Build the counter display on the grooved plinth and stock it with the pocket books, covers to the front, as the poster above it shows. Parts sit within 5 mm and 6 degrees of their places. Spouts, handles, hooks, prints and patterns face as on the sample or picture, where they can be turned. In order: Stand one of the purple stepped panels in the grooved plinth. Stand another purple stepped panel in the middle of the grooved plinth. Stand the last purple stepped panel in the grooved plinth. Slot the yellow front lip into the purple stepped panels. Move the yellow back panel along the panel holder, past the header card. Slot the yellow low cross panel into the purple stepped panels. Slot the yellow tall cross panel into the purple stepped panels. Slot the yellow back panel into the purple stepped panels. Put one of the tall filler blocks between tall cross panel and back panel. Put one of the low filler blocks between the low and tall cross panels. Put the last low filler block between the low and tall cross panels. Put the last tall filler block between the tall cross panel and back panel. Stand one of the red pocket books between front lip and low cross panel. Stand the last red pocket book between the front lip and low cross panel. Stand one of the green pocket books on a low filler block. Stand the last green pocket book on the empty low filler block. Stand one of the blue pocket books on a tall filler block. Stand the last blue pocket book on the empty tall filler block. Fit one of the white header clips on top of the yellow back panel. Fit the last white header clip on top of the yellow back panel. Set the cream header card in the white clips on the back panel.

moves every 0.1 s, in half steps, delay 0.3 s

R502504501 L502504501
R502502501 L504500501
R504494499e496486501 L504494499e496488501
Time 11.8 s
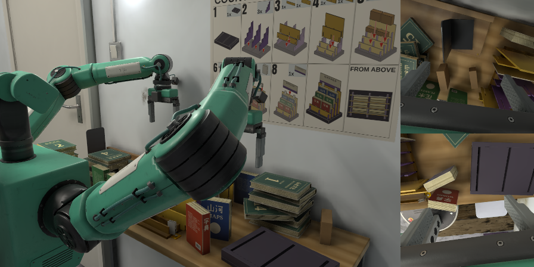C513 R522566440501600500580500440110e501535353 L465565548500600500581500441110e375526553

R504486499e498476501 L504486499e494478502
R502478499e498468501 L502476499e494470502
R502470501e496460501 L502468501e494464502
R502460501e496454501 L502460501e496458499
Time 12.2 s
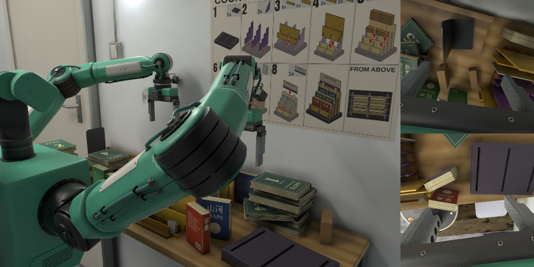C513 R522564440501600500580500440110e501534353 L465563548500600500581500441110e375525553

R502454499e495450504 L502454499e496456499
R504454499e494450502 L504454499e496456499
R504460501e496452501 L504460501e496456499
R502466501e496456501 L502464501e494458502
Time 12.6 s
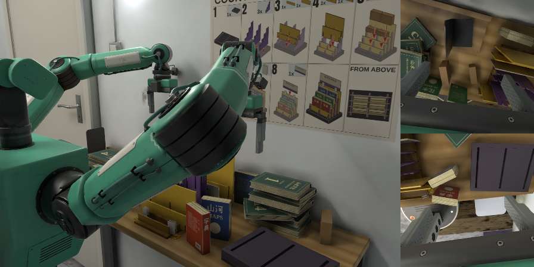C513 R522555440501600500580500440110e500526353 L465555548500600500581500441110e375517553

R502466501e496456501 L502464501e494458502
R502462499e496454501 L502462501e494458502
R504464499e498456501 L504464501e494458502
R504464501e498456501 L504464501e494458502
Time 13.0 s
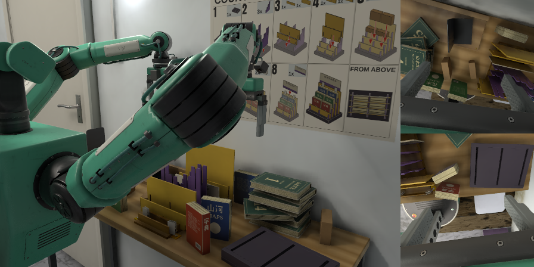C513 R522546440501600500580500440110e500516354 L465545548500600500581500441110e375508552

R504462501e496454501 L504462501e494456502
R502464501e496454501 L502464499e494456502
R502462499e496454501 L502462499e494458502
R504464499e496454501 L504462501e494458502
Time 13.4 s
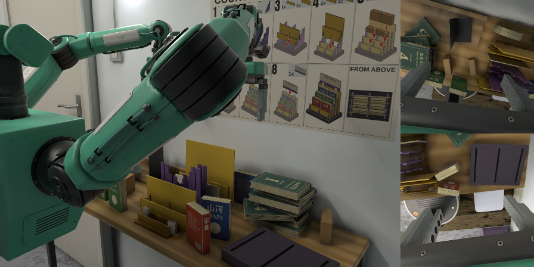C513 R522536440501600500580500440110e500508354 L465536548500600500581500441110e376499552

R504464501e496454501 L504464501e494456502
R502462501e496454501 L502462501e494456502
R502462501e496454501 L502460501e494456502
R504462499e496454501 L504462501e494456502
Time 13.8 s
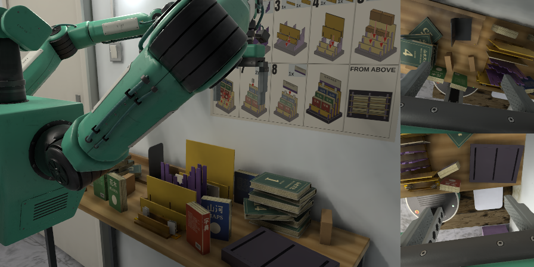C513 R522527439501600500580499440110e500498354 L465526548500600500581500441110e376490552

R504464499e496454501 L504464499e494456502
R504462501e496454501 L504462499e494458502
R502466501e496456501 L502464501e494458502
R502466501e496456501 L502466501e494458502
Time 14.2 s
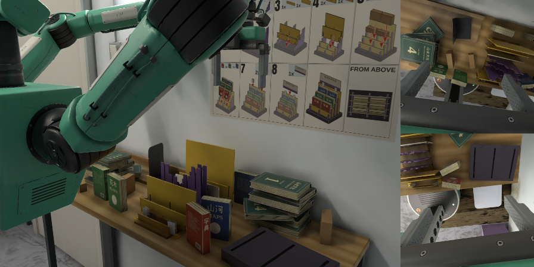C513 R522518439501600500580499440110e500489354 L465517548500600500581500441110e376480552

R504464501e496456501 L504464501e494460502
R504466499e496458501 L504464501e494460502
R504468499e498458501 L504466501e494460502
R504470501e498458501 L504470499e493460504
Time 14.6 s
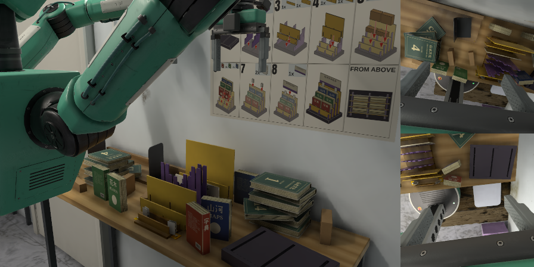C513 R522508440501600500580500440110e500478354 L465507548500600500581500441110e376469552

R504478501e500462500 L504478499e491462506
R502488501e499474498 L502488501e493474504
hold
L504502501
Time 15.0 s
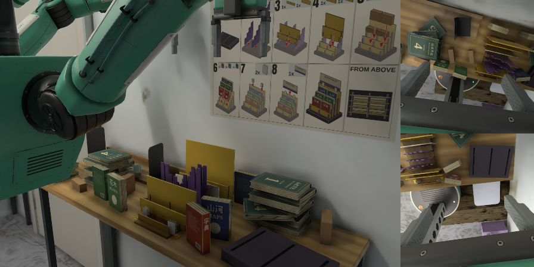C513 R522501440501600500580500440110e500472353 L465501548500600500581500441110e376463553

L504500501
hold
R504502499
hold
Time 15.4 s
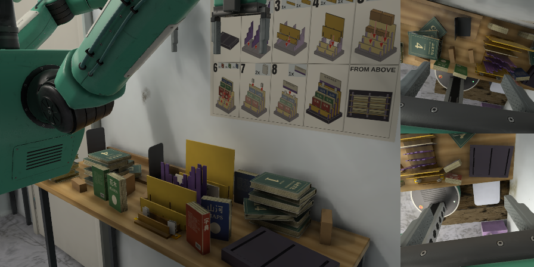C513 R522500440501600500580500440110e501469353 L465500548500600500581500441110e375460553

B496506495
R504502501 B488518485
B480531475
B475538469
B476538470
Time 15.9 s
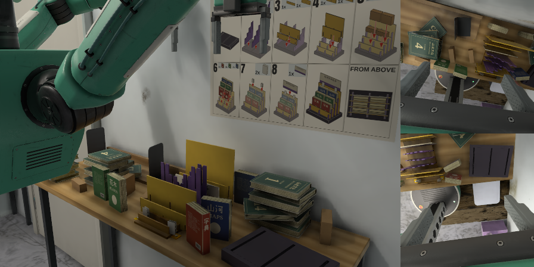C513 R522500439501600500580500440110e499469353 L465499548499600500580500441110e375460553

B480532474
B488520483
hold
hold
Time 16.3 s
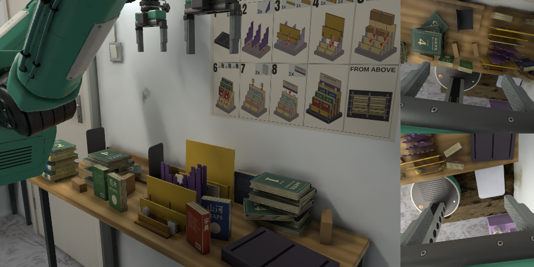C513 R503500427501600500574500433110e473469344 L456499540500600500575500434110e366460554

hold
hold
hold
hold
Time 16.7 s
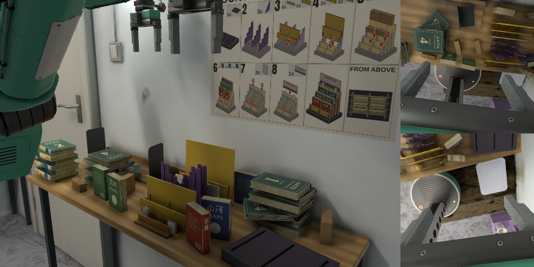C513 R498500425501600500572500431110e464468342 L454500539499600500573500432110e364460555

hold
L483480507
L462464519
L434488532
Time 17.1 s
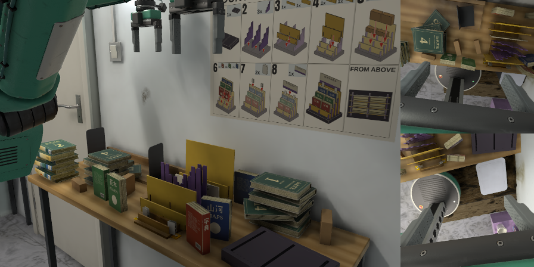C513 R498500425501600500572500431110e465468341 L454499539499600500573500432110e364460555

L416524542e420504547
L410540550e410510550
L410540550e409518548
L411540545e412522543
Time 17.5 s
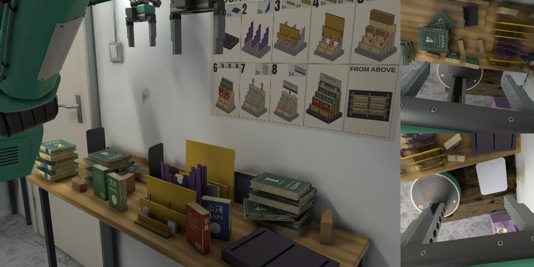C513 R498500424501600500572500431110e465468341 L446496543500600500573500432110e357459559

L411540545e411526537
L411540547e411530532
L411540547e411534531
L411542545e412536526
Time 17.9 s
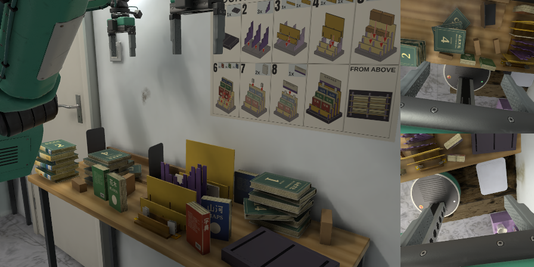C513 R498500425501600500572500431110e465469341 L425506555500600500573500432110e331464572

L411542545e410540520
L411540547e411542514
L411540547e411544510
L411540547502500499500
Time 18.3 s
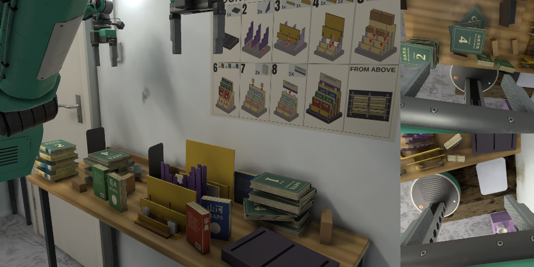C513 R498500425501600500572500431110e465468341 L405515565500600500573500432110e311473577

L411542545
L411542545
L411540547e421554491
L413540547e424554486
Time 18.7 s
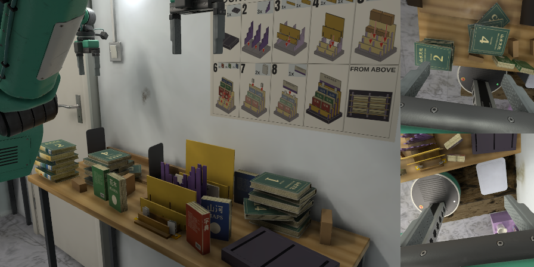C513 R498500425501600500572500431110e465468341 L388522575500600500573500432110e296481579

L413542545e427558483
L411542545e430560478
L411540547
L413542547
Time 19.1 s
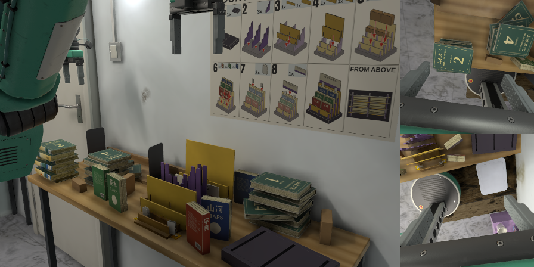C513 R497500425501600500572500431110e465468342 L368531585500600500573500431110e277494577

L420546542
L442552530
L467554515
L487536506
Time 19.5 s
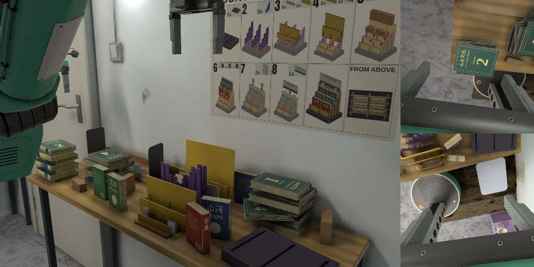C513 R497500425501600500572500431110e465469342 L349541596501600500573499431110e262509572

hold
hold
hold
hold
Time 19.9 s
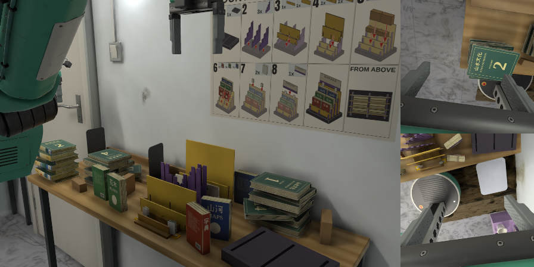C513 R497500425501600500572500431110e465469342 L340551600500600500573500431110e256517568

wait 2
R501504496
R504508493502500501500
R505514488505500503500e501516487
R508518485507500502500e500520484
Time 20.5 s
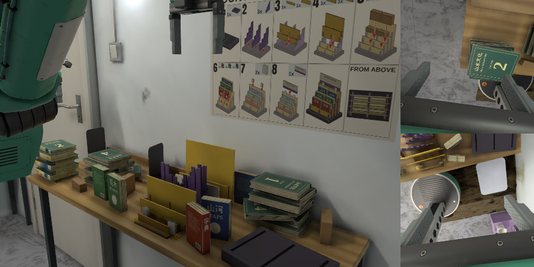C513 R497500425501600500572500431110e465469342 L340551600500600500573500431110e256517568

R512522484507498504500e503526481
R514528482510496506500e506536478
R516536483512496505500e508544475
R517542485512496507500e510550476
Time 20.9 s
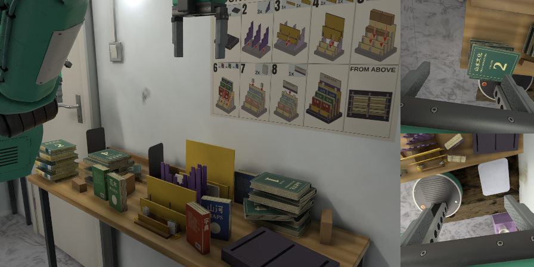C513 R499502423499600503572503431110e465472339 L340550600500600500573500431110e256517568

R515548488512494507500e513556480
R516554491512492507500e516562481
R515558500515490508500e519564486
R511562509517486508500e525570493
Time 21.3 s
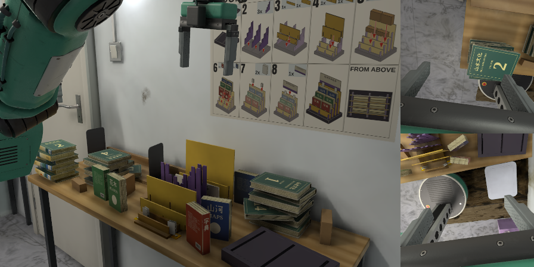C513 R502510420494599512574512434110e467482334 L340550600500600500573500431110e256516568

R507566519517484508500e529574498
R504568530517480508500e533572508
R499566542514478506500e540576516
R494564554514474506500e544574525
